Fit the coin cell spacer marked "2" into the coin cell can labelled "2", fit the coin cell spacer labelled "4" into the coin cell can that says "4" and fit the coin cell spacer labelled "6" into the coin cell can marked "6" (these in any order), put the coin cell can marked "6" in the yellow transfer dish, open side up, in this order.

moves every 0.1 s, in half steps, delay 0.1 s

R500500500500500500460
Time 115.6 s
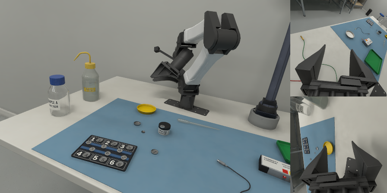C522 R514553456433572480517541590075 L664556294412543478469485594075

R493504507508492496460
R480506518521480490460
R462514517539454485500
R443520517557428481500
R428522509566410482500
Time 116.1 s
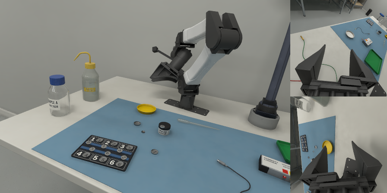C522 R512554454436574476509537592075 L664556294412543478469485594075

R420522494569398484470
R416520477567394490500
R418518461563390492500
R420518450561388496500
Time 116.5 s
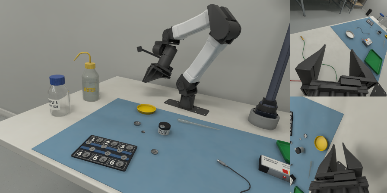C522 R502557450455584469466516593022 L664556294412543478469485594075

R423516443559388499500
R425518436559388502500
R428520432557388505500
R431520424555388508500
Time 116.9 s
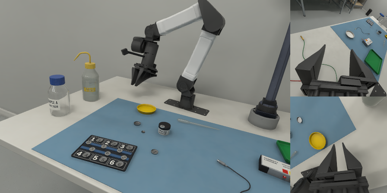C522 R491559439474592470423499564022 L664556294412543478469485594075

R434522416554388510500
R437518408553386514500
R441514399552386516500
R446514391550386519500
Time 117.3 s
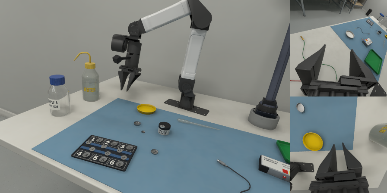C522 R483562425485597480402488515022 L664556294412543478469485594075

R452516382549386521500
R459518375547386523500
R469518368548388525500
R477514363546388529500
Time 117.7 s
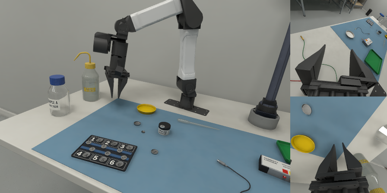C522 R477564406485598491410483461022 L664556294412543478469485594075

R484510361543390532500
R492510359540392534500
R500512357538394536500
R512512355536398536500
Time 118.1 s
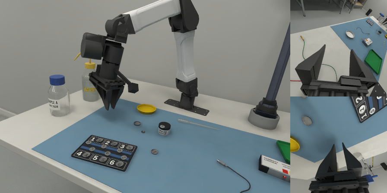C522 R477566384475597498444484418022 L664556294412543478469485594075

R525512350533402537500
R534508354528408536500
R540508363523418533500
R540508385517432528500
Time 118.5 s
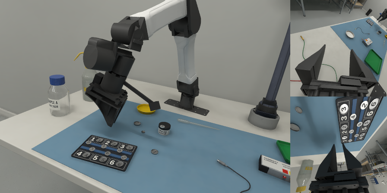C522 R483568362463593496490492401022 L664556294412543478469485594075

R536508408513448523500
R525508435509464516500
R512506457
R498504474
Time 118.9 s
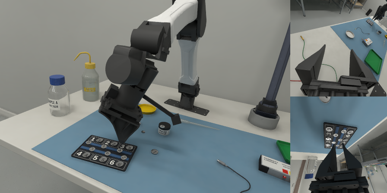C522 R492569347457590490520499402022 L664556294412543478469485594075

R490502483
R488502489501498506500
R487500494501500503500
hold
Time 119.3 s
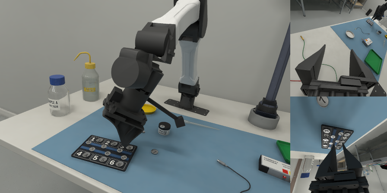C522 R494569345456589489524500403022 L664556294412543478469485594075

hold
R490520483494496501500
R493540476489492498500
R494558474488492497500
R501572481490490493500
R505572496
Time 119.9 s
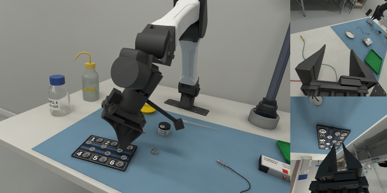C522 R493571343455588485525496403022 L664556294412543478469485594075

R507558505500496493500
R504542508502498494500
hold
R501518503
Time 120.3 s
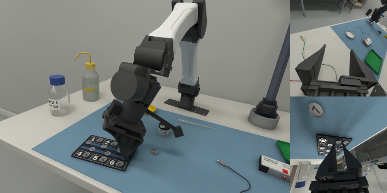C522 R494577343458589484527495404022 L664556294412543478469485594075

R499514504501500498500
R499512504
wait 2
R494520501503502499500
R490526500502504501500
R490532500503506502500
R490534500504506501500
R492536502
R494532501
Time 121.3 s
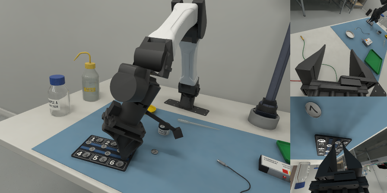C522 R493578343457589483526495404022 L664556294412543478469485594075

R496520502
R497512501502502501500
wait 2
R496512502502502501497
hold
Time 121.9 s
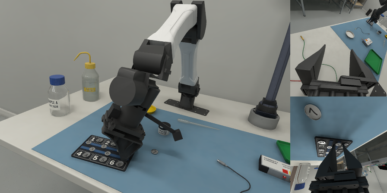C522 R494579343458589484526495404022 L664556294412543478469485594075

R496512502502502501497
hold
R496512502502502501497
hold
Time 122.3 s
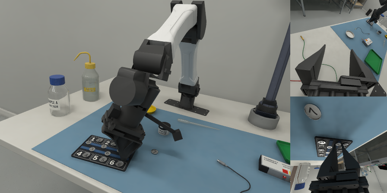C522 R494579343458589484526495404015 L664556294412543478469485594075

R497508501
R497480501498502503500
R497452501495500504500
R494448513496496502500
R490450529497492501500
R474450538493490503500
R458458547489490505500
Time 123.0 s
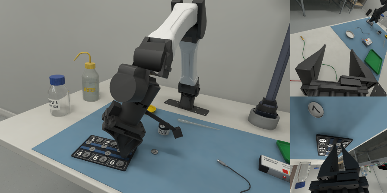C522 R493576344458589483527495404015 L664556294412543478469485594075

R456476557492494504500
R459492557
R467502548495496504500
R477508537496498502500
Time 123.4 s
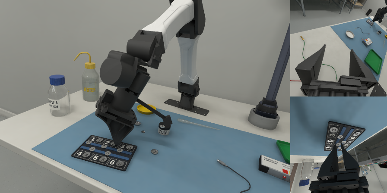C522 R487574353457588482527494404015 L664556294412543478469485594075

R486520527498498499500
R493530517502498497500
R499528509502498497500
R502524504502498497500
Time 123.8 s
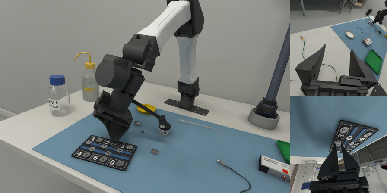C522 R485577357458589484526495404015 L664556294412543478469485594075

R503518502
R503514502501500498500
R503512502
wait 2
R499516504504504498500
R498520506506508499500
R497522508
R497524508
hold
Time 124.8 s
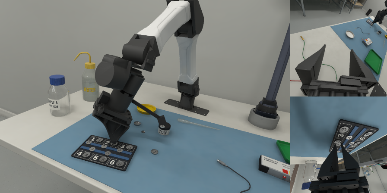C522 R485577357457589484526495403015 L664556294412543478469485594075

R497520508
R497514505
R498510503503502499500
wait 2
R498510503503502499504
hold
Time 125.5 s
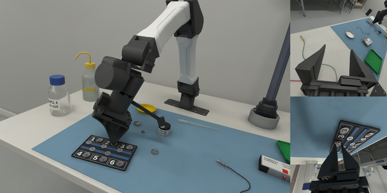C522 R484578357457589485525495403015 L664556294412543478469485594075

R499498504502502501500
R500480507499502502500
R504476501499510502500
R511484491501524503500
R519490476501534503504
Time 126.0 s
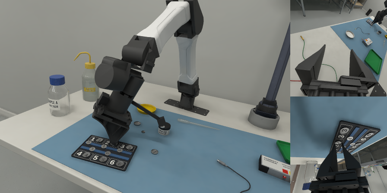C522 R485578357457589485524495403019 L664556294412543478469485594075

R523490460499536504500
R524496451
R519506458501518503500
R514514476504510501500
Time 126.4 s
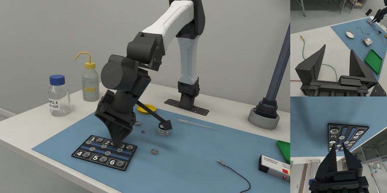C522 R488575351454588488513493401023 L664556294412543478469485594075

R507514493
R501508498504502501500
R497500501
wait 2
R496508495500504500500
R496518492500506500500
R496524492
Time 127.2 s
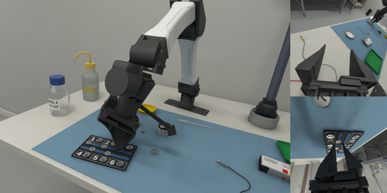C522 R490577350455589490511494401023 L664556294412543478469485594075

R495528494501506498500
R495530494
R493524495
R495512494
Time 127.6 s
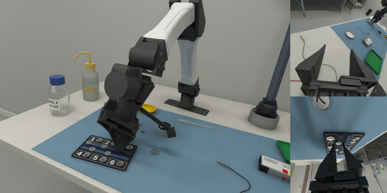C522 R490579350455589491510495401023 L664556294412543478469485594075

R495506494499502502500
R495504494
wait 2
R495504494499502502497
R495504494499502502496
R495504494499502502497
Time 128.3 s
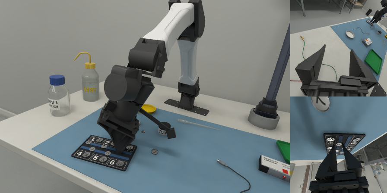C522 R490579350455589491510495401020 L664556294412543478469485594075

hold
R495504494499502502497
hold
R496490495496502502497
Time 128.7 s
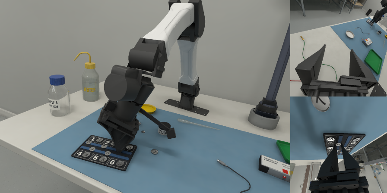C522 R490579350455589491510495401015 L664556294412543478469485594075

R501462498495500504500
R497454501497498501500
R488466504503494495500
R465474498507492493500
R436480483
R412496476503494495500
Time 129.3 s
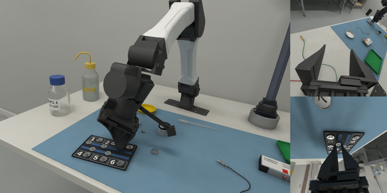C522 R489576350456589492510496401015 L664556294412543478469485594075

R407518480505496493500
R420532489506498492500
R436534490505498493500
R454530490503498495500
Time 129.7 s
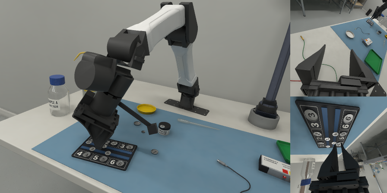C522 R475574346455589490510494401015 L664556294412543478469485594075

R471526492
R486522495503498495500
R494518498
R497512498
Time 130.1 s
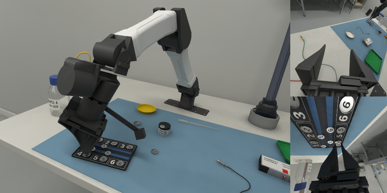C522 R469577344455589491510495401015 L664556294412543478469485594075

R497506498502498497500
R498504499501500498500
hold
R500506500
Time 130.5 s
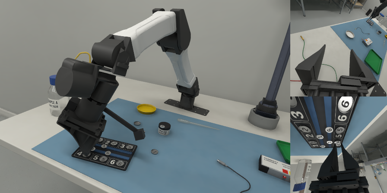C522 R469577344455589491510495401015 L664556294412543478469485594075

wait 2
R497514505503504499500
R494522508506508502500
R493524510
R493526510507510500500
R494528508507508500500
hold
R497520505506504499500
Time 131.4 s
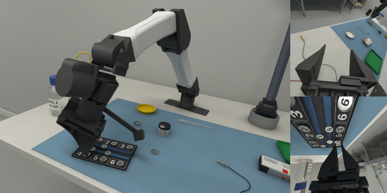C522 R469577344454589492508495400015 L664556294412543478469485594075

R495510504503502499500
R495506504
hold
hold
R496506502503502499504
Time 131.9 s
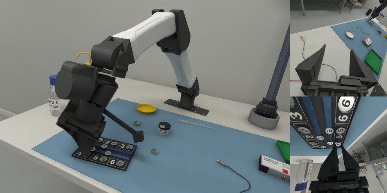C522 R468578345454589493507496400015 L664556294412543478469485594075

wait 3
R498492503500502500500
R499466504498502503500
R507452500494494505500
R520448489491482506500
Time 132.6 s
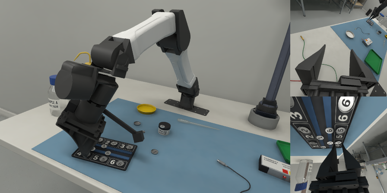C522 R468578345454589493507496400019 L664556294412543478469485594075

R533448484488468507504
R546452483487458508500
R554464481488454507500
R561478486491454506500
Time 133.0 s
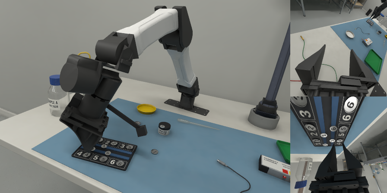C522 R471574345454588489514495401023 L664556294412543478469485594075

R554490491492460504500
R544496499493470503500
R533498501493478503500
R520496499495486504500
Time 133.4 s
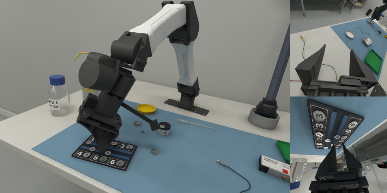C522 R480575345457588481531494405023 L664556294412543478469485594075

R513492495495492504500
R507486493
R506484492495496504500
R502484494496498502500
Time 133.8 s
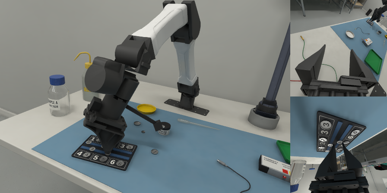C522 R482577347458589480534495406023 L664556294412543478469485594075

R501486496
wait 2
R502506494497498498500
R503522492498496496500
R503528492499496494500
R503530492
R503534495502498494500
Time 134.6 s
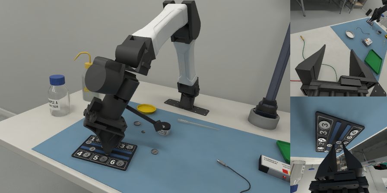C522 R482577346459589479535494406023 L664556294412543478469485594075

hold
R504524498
R501510498501498498500
hold
R499508497
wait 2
R499508497501498498497
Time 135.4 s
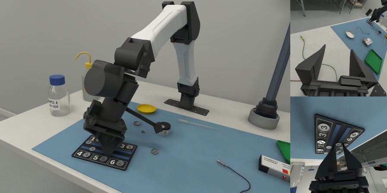C522 R482579346460589479535494406023 L664556294412543478469485594075

hold
R501508496499498497497
hold
R501508496499498497497
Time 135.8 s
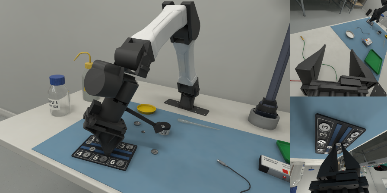C522 R482579346460589480535494406017 L664556294412543478469485594075

hold
R504496498498498499497
R505472503497498501500
R508452498496492502500
R513438487493478503500
R519428472491464506500
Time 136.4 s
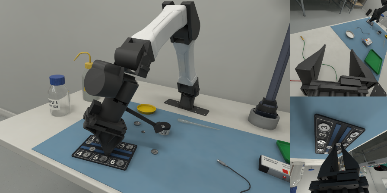C522 R482578346460589479535494407015 L664556294412543478469485594075

R522428454489452509500
R523446441490446510500
R531478437495442507500
R539506447499444502500
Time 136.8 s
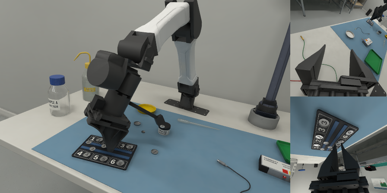C522 R485573343463588472550494414015 L664556294412543478469485594075

R540524462503450499500
R537536474504460498500
R530540481504468498500
R525542488505478496500
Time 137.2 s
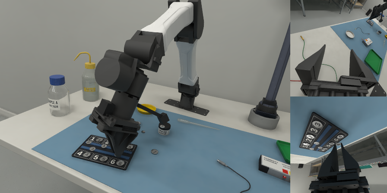C522 R490573338468588465566494425015 L664556294412543478469485594075

R519544496
R514540500506490495500
R512536501
R509528501505496496500
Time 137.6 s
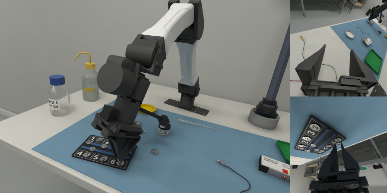C522 R492576337471589464570495429015 L664556294412543478469485594075

R504520501504498498500
R504514501501498498500
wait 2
R504520498501496498500
R503526495502494497500
R503528495
R503530495
R503530495
